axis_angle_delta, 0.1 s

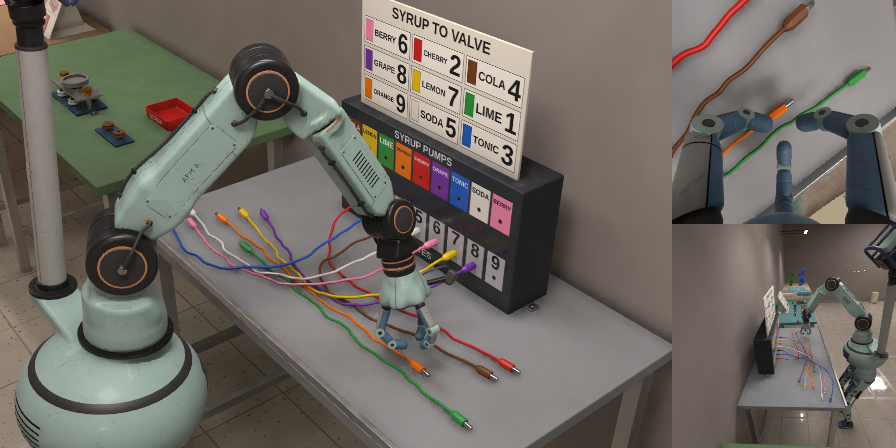R 411 -284 57, 1 -34 -94, -87 -46 16, 30, tips 0 -22 133, 20 11 133, -20 12 132. Base. Camera -477 -1204 1101, 52 68 -52, 79 -61 0

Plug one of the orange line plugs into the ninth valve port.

position: -0.1 -0.1 -1.2; rotation: -0.32 -0.76 0.56 0.2; gripper: 3.0; index: 0.0 0.0 -0.1; middle: -0.1 0.0 0.0
base: 0.0 0.0 0.0
